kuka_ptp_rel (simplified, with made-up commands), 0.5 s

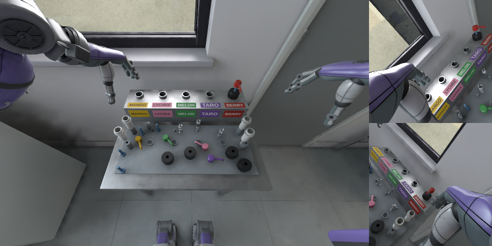R joints 19 71 32 133 82 -85 15, 385 -315 304, 0 0 -100, 94 35 0, 96, tips 15 -12 123, 21 106 124, 4 106 125, -13 107 122. L joints 82 58 -40 128 65 -88 37, 467 181 292, 0 0 -100, -94 35 0, 96, tips 15 12 123, 21 -106 124, 4 -106 125, -13 -107 122. Torso joints 435. Base. Head 0 55. Camera 157 0 547, 57 0 -82, 0 -100 0

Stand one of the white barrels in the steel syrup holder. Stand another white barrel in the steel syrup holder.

R: PTP_REL {A1 2.56, A2 4.21, A3 -11.13, A4 -3.75, A5 1.44, A6 9.34, A7 -6.68}
L: PTP_REL {A1 -16.21, A2 25.40, A3 8.03, A4 1.34, A5 17.04, A6 23.12, A7 -19.80}
